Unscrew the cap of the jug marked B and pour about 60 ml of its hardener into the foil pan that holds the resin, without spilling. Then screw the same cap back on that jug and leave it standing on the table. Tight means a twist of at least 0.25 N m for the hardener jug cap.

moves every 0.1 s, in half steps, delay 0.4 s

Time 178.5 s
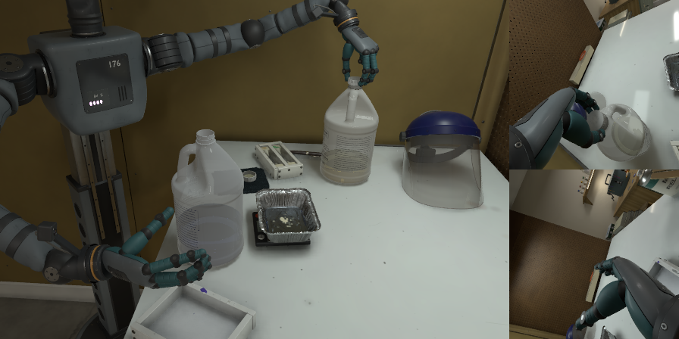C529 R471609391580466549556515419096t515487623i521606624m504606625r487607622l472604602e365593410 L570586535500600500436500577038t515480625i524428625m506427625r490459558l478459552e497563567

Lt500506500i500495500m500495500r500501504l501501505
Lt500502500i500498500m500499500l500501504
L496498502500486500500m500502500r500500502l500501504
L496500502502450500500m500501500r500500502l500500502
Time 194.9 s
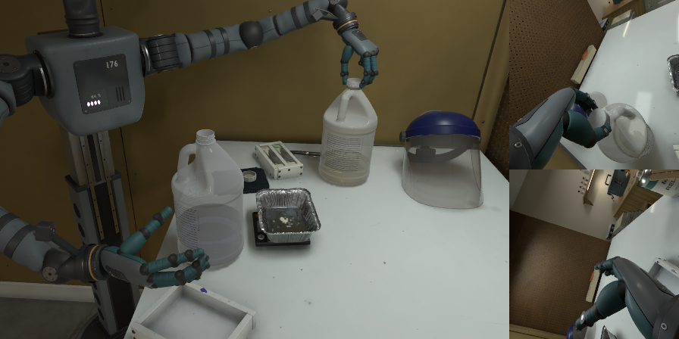C529 R470609391580466549556515419096t515487623i521606624m504606625r487607622l472604602e366594409 L571588535501600497435502576030t531477623i522430625m505434623r490457556l478458551e498564566

hold
R500498502 L499532512
hold
hold
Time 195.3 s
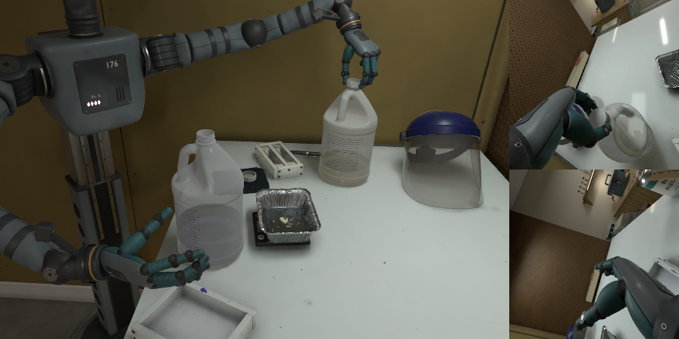C529 R470609391580466549556515419096t515487623i521606624m504606625r487607622l472604602e366594410 L571588534500600498444502583030t532477623i522430625m505435623r490457556l478458551e500562562

L495510505
L494492503t493470490i500516496m500511496
L496490502t497489498i500506499m500504498
L494492501500502498500t501500500i499500500m500501499
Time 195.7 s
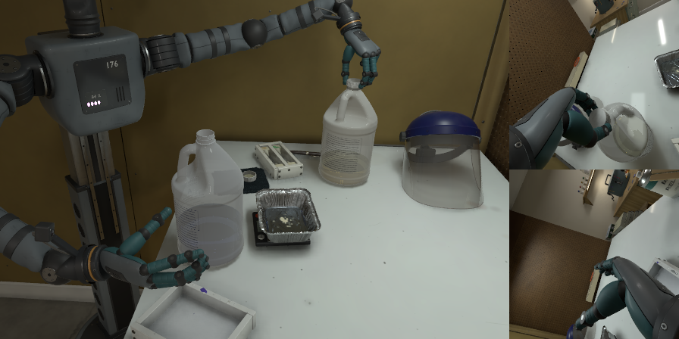C529 R470609391580466549556515419096t515487623i521606624m504606625r487607622l472604602e365594409 L571588534500600498445502583030t532477623i522430625m505435623r490457556l478458551e500562562

Lt501501500i499499500m500499499
Lt500501499i499499499m500499499
Lt500501499i500498499m500499499
Lt497505500i500495500m500494500r500501501l500501501
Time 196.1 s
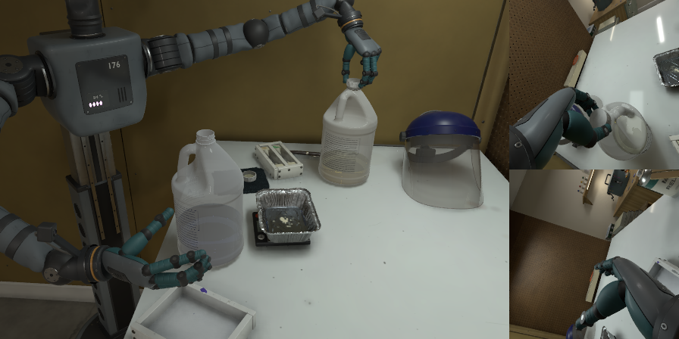C529 R471609391580466549556515419096t515487623i521606624m504606625r487607622l472604602e365594409 L571587534499600500445499583031t531478623i523429625m505434624r490457556l478458551e500561561

Lt491511501i501487500m501486501r500501502l500501504
Lt488511502i501486501m501481501r500502506l500501503
Lt488508501i501492500m501488501r500501504l501502506
Lt492503501i501499501r500503504l500500503
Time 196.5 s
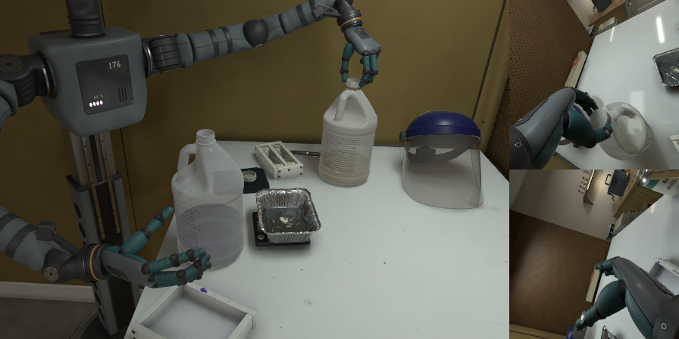C529 R471609391580466549556515419096t515487623i521606624m504606625r487607622l472604602e365593409 L571586535499600500445500584037t532480623i522426624m505431623r490457556l478458551e500561562

R498500502 Lt495501500i501502500m500501501r500501505l500500503
L496496500t497502500i501500500m500499501l500500502
L496470500t498505500i500495500m500495501l501501502
L494444499t499503500i500497500m500498500l501500501
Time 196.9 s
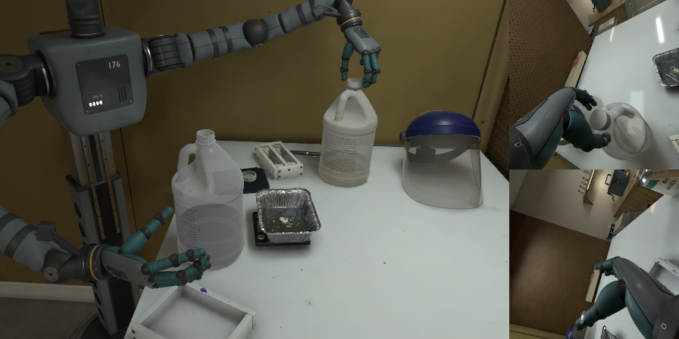C529 R471609391580466549556515419096t515487623i521606624m504606625r487607622l472604602e365593409 L571586535499600500445500584063t521491624i523413625m506414625r490459560l478460555e500561562

L480432498t499507500i500493500m500493500r500500501l501500501
L464434496t500503500i500497500m500497500l500500501
L446448493t500508500i500492500m500492500
L434466494i500495500m500498499
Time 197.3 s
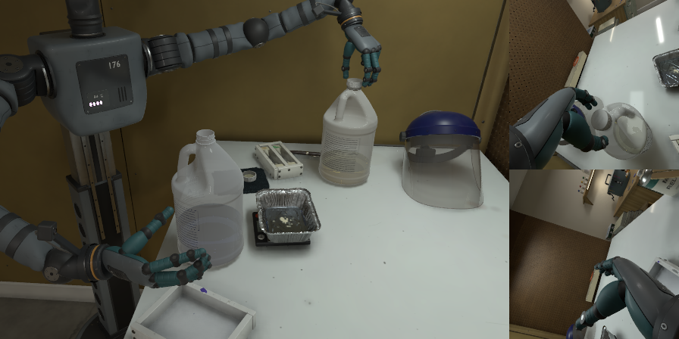C529 R471609392580466549556515419096t515487623i521606624m504606625r487607622l472604602e365594409 L571583535499600500445499584066t516494624i524413625m506413626r490460565l478461559e500560560

L428478493t500506500i500494500m500494500
L429488491t500509499i500495500m500490500
L448496494t500508498i500494499m500489500
Li500494499
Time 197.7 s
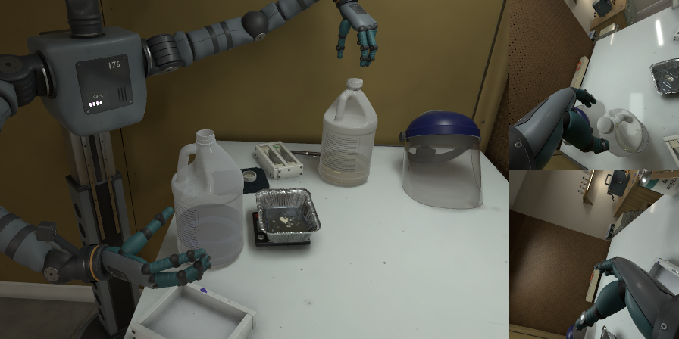C529 R471609391580466549556515419096t515487623i521606624m504606625r487607622l472604602e365594409 L562569533500600500445500584081t515501625i524405626m506405626r490460566l479461560e498558564

hold
L498500498t500501500
hold
hold
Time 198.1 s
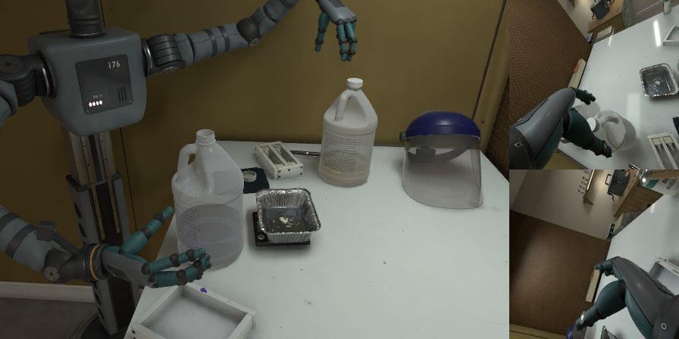C529 R471609392580466549556515419096t515487623i521606624m504606625r487607622l472604602e365594409 L551566532500600500445500584096t515510624i524398625m506396626r490460566l479461560e495562570

hold
hold
hold
hold
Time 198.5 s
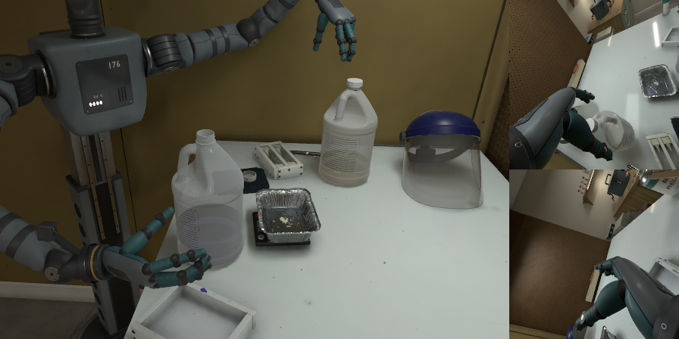C529 R471609392580466549556515419096t515487623i521606624m504606625r487607622l472604602e365594409 L551567532499600500445499584096t515512623i524394624m506394625r490460566l479461560e495562570

hold
hold
hold
hold
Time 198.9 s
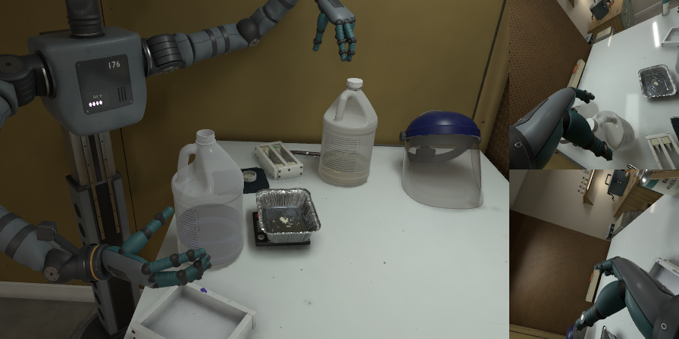C529 R471609392580466549556515419096t515487623i521606624m504606625r487607622l472604602e365594409 L551567532499600500445500584096t515512623i524394624m506394625r490460566l479461560e495562570

hold
hold
hold
hold
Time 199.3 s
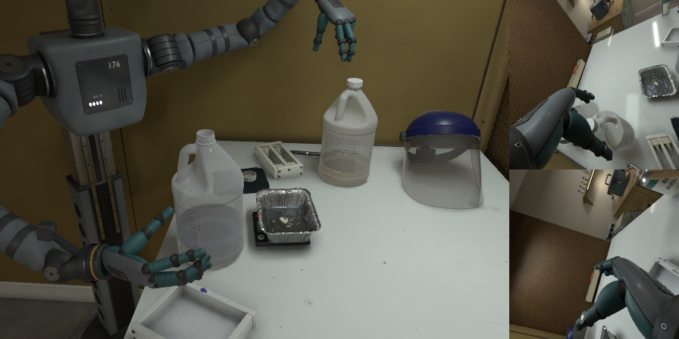C529 R471609391580466549556515419096t515487623i521606624m504606625r487607622l472604602e365594409 L551567532499600500445500584096t515512623i524394624m506394625r490460566l479461560e495562570

hold
hold
hold
hold
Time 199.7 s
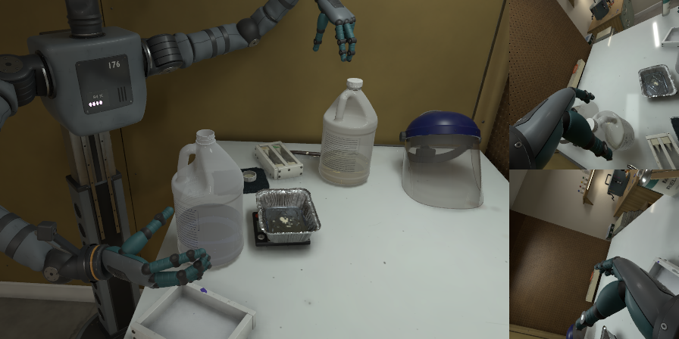C529 R471609391580466549556515419096t515487623i521606624m504606625r487607622l472604602e365594409 L551567532499600500445500584096t515512623i524394624m506394625r490460566l479461560e495562570

hold
hold
hold
hold
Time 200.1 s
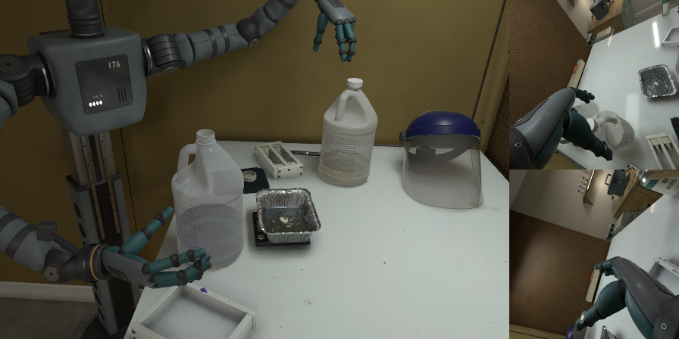C529 R471609392580466549556515419096t515487623i521606624m504606625r487607622l472604602e365594409 L551567532499600500445500584096t515512623i524394624m506394625r490460566l479461560e495562570

done
